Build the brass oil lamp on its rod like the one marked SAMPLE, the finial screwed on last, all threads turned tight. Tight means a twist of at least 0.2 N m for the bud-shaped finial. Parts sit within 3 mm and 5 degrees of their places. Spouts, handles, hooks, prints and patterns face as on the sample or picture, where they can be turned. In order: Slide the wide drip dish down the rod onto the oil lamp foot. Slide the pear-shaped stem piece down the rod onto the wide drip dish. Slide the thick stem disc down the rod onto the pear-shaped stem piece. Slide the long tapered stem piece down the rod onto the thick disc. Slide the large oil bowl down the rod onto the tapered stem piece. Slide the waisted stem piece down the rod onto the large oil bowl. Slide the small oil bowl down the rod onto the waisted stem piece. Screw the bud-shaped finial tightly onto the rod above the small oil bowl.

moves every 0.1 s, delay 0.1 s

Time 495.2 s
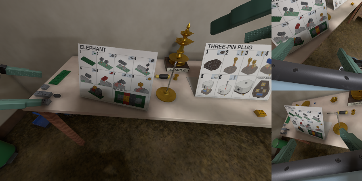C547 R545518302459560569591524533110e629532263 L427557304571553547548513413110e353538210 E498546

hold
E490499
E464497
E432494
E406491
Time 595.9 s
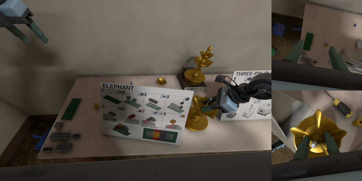C549 R583611318467591523556499583038e643553241 L401546350500595531600500499064e377537274 E497549

R521477490499499500500 L513533495498508500500e493511494
R527473493498498498500 L516542495497511500494
R532477508496495493500 L519549495496512501500
R533484525495492490504 L519549494495511501496
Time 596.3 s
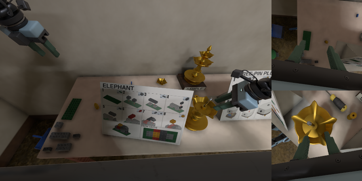C549 R594601315469593520554500584038e645546235 L408563348504596528599501485055e374541272 E497549

R527492538494491489500 L519549494493511501500
R520499544494490488505 L519548494492511502495
R510509545495490488500 L519549493492510503500
R502519543497490490500 L519548493492509503500
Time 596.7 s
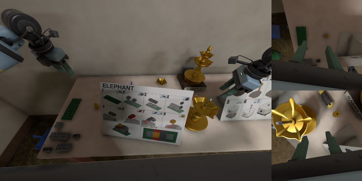C549 R604598331482598508541500591044e640557251 L416584345504599516595501469046e375550273 E497549

R498529538498488492500 L519547493493509502500
R499536533499486493500 L519547494494509502496
R500542529499485493500 L520547493495508502500
R500543526499485493503 L521546494496508501500
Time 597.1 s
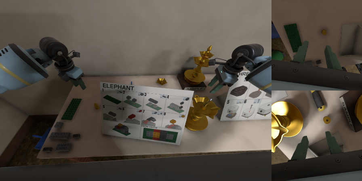C549 R604609345490599503526500597044e629566269 L423603343502600507591501458042e380559276 E497549

R501544523500485494500 L520546495497508501500
R501542521500485495500 L518543495498507501500
R501534516500488496500 L515534496498505501500
R500523510501492497500 L511523497499504501500e507507504
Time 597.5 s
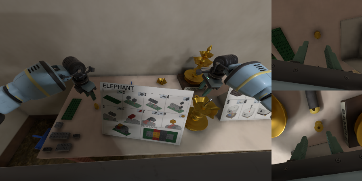C549 R605629356498600499501501600047e619571279 L433625340500600501584500447042e385567279 E497549

R500512505 L505511498e502501502
R500505501500499499500
L500499500
hold
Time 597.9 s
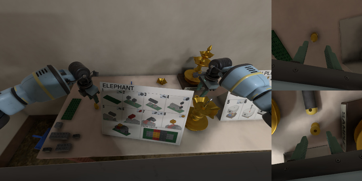C549 R605633357500600500496500600047e616573281 L435629340500600500583500444042e387569280 E497549

hold
hold
R499508499
R498516498
R498524498
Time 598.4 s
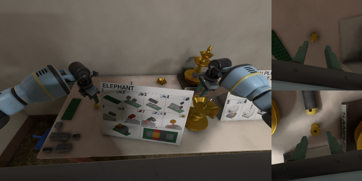C549 R605634357501600500496500600047e615574281 L435629339500600500583500444042e387569280 E497549

R499526499
R499525499
R500521500
R500515500
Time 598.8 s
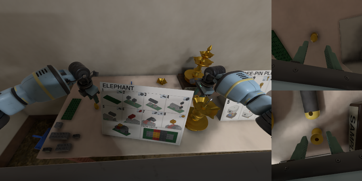C549 R604645356501600500496500600047e613578281 L435629339500600500583500444042e387569280 E497549

R500509500
R500504500
hold
hold
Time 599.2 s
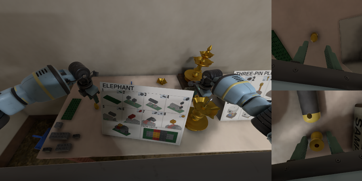C549 R604650356501600500496500600047e612580281 L435629339500600500583500444042e387569280 E497549

R500499500500500501460
R500499500500500501460
R500500500500500500463
R500500500
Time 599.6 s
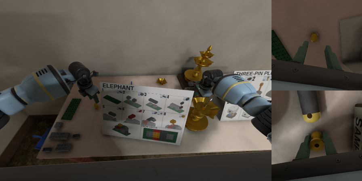C549 R604649356500600500496500600030e612580281 L435629339500600500583500444042e387569280 E497549

hold
hold
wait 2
L497509502
L494520504
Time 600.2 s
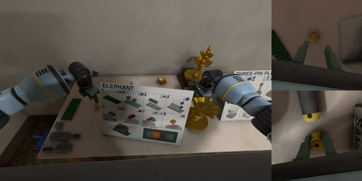C549 R604649356500600500496500600029e612580281 L435629340500600500583500444042e387569280 E497549

L495529503
L498532501
L500529500
L500525500
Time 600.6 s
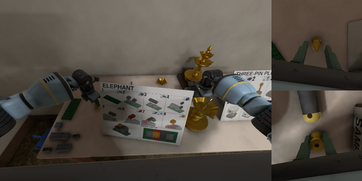C549 R604649356500600500496500600029e612580281 L433642340500600500583500444042e389574279 E497549

L500519500
L500511500
L500505500
hold
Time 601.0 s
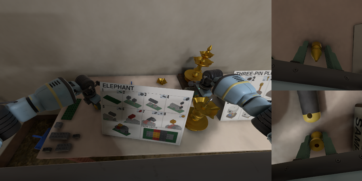C549 R604649356500600500496500600029e612580281 L433649341500600500583500444042e391577279 E497549

hold
L500500500500500499460
L500500500500500499460
L500500500500500500463
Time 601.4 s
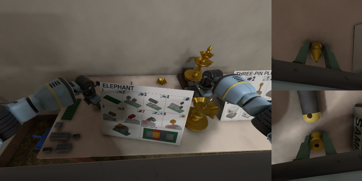C549 R604649356500600500496500600029e612580281 L433649341500600500583500444029e391577279 E497549

hold
hold
hold
R500490500 L500490500
R500479499 L500479500
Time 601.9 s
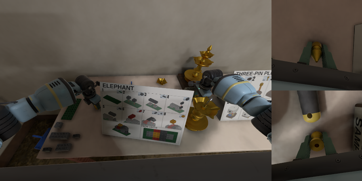C549 R604649356500600500496500600029e612580281 L433649341500600500583500444025e391577279 E497549

R501467498 L499465499
R500461496 L498457497
R500454496 L496452496502499499500
R500451495 L496452493503498498500
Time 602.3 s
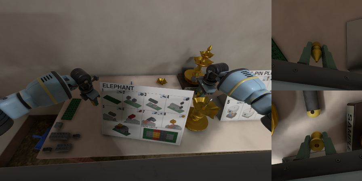C549 R604637356500600500496500600029e616575279 L433635340500600501583500444025e387572279 E497549

R500450494500501500500 L497452490503496498500
R500451491500503500500 L501452489503495498500
R500455482500507500500 L506452490504493498500
R499459472500512500500 L510453490504491498500
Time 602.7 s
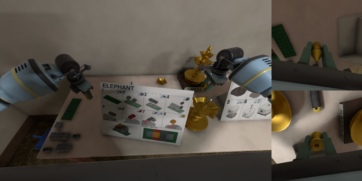C549 R604615353500600500498500600029e622567277 L432614336503600506586500449025e380564275 E497549

R497466464499515501500 L515454489504490497500
R495471459499517501500 L519456489505489497500e501482504
R490476457499517501500 L521457490505489498500
R484478458499517501500 L523458492505490498500
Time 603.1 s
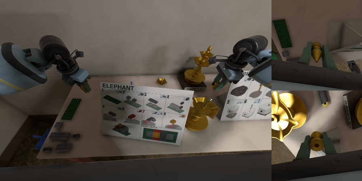C549 R603599338500600501519499598029e631562268 L438594332506599514593500463025e378557275 E497549

R478480461499517500500 L525460494506492498500
R475483465499516500500 L525463495506494498500
R478487473499512501500 L521472497505497498500
R484492483499508501500 L515482499503499499500
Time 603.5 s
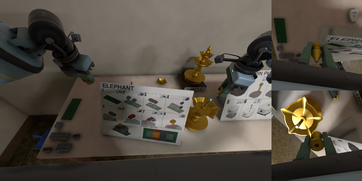C549 R595590321501600500543499590029e636558260 L449576329506597524597500475025e383550280 E497549

R492496492 L508491500
R497499498 L503497500
hold
hold
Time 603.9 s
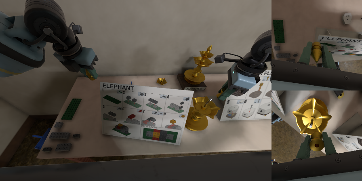C549 R590588317500600500549500587029e636558260 L453572328507596526597500476025e386547283 E497549

R490500501
R482502502e495499510
R483505502e497496508
R490507501e499498503
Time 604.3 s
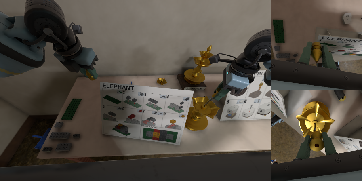C549 R586589317500600500549500587029e635558262 L453572329507596526597500476025e386547283 E497549

R496507500
R499505500
R500507499 L500500500
R500506500
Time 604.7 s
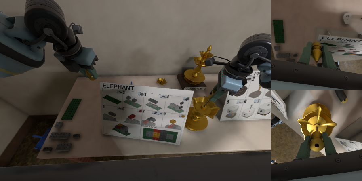C549 R584592317500600500549500587029e634558263 L453572329507596526597500476025e386547283 E497549

R500503500
R500501500
hold
hold
R500509500
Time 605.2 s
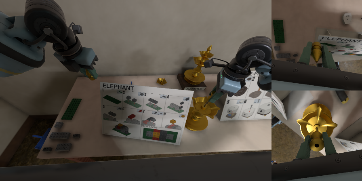C549 R584594317500600500549500587029e634558263 L453572329507596526597500476025e386547283 E497549

R500520500
R500526499
R500526499
R500521499
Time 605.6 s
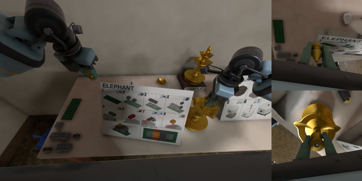C549 R584602317500600500549500587029e635560262 L453572329507596526597500476025e386547283 E497549

R499516500
R500508500
R500502499500500501500
hold
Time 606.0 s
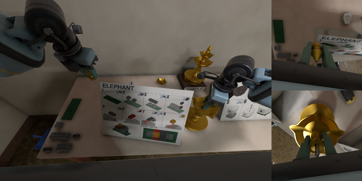C549 R584608317500600500549500587029e635562261 L453572329507596526597500476025e386547283 E497549

hold
R499500500500500500517
hold
hold
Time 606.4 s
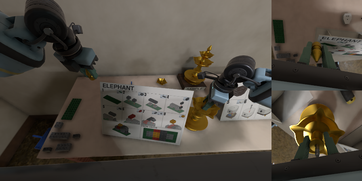C549 R584608317500600500549500587042e635562260 L453572329507596526597500476025e386547283 E497549

hold
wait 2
R500489500
R500477500
R500465500
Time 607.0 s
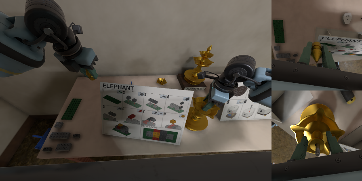C549 R584607317500600500549500587046e635562260 L453572329507596526597500476025e386547283 E497549

R498456501501500501500
R491453507503501505500
R481457513505502510500
R469465519507505512500e491494517
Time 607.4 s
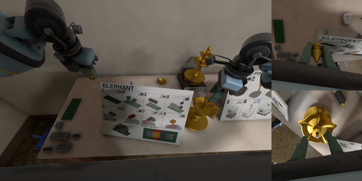C549 R582589319496600503550500587046e634558264 L453572329507596526597500476025e386547283 E497549

R460475523508509511500
R456486525507512509500
R455494526506515507500
R455502525505516505500
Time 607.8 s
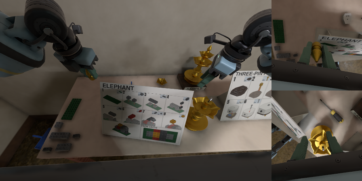C549 R566577328482597515560499580046e628557273 L453572329507596526597500476025e386547283 E497549

R454506525504517504500
R455508525504517504500
R456511525503516503500
R460515524502514502500
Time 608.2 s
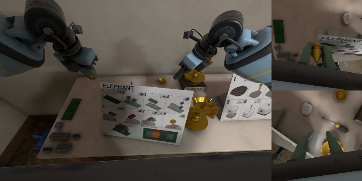C549 R546579339481595526579499562046e614560287 L453572329507596526597500476025e386547283 E497549

R464518523502512502500
R473517519501509501500
R482514512500505500500
R492507506501502500500
